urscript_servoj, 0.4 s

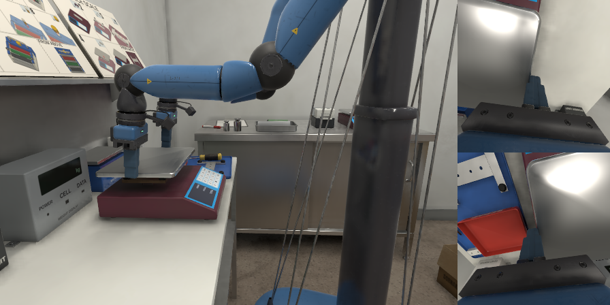R joints 6 10 91 -1 -94 8, 518 -263 141, 10 -3 -99, 24 97 0, 0. L joints -20 27 65 -1 -86 6, 591 36 142, 10 -2 -99, 24 97 0, 0. Torso joints 831. Base. Camera 463 740 363, -16 -96 -25, -99 17 -1
servoj([0.0976, 0.1689, 1.5825, -0.0161, -1.6464, 0.1460]) # right
rq_move(255) # right
servoj([-0.3440, 0.4765, 1.1321, -0.0131, -1.5072, 0.1051]) # left
rq_move(255) # left
set_torso([0.831])
set_base([0.000, 0.000, 0.0000])

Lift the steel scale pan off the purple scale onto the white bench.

servoj([-0.0884, 0.1480, 1.6142, 0.0004, -1.6485, 0.3243]) # right
servoj([-0.2137, 0.3828, 1.2819, 0.0344, -1.5618, -0.0215]) # left
set_base([0.000, 0.000, 0.0006])
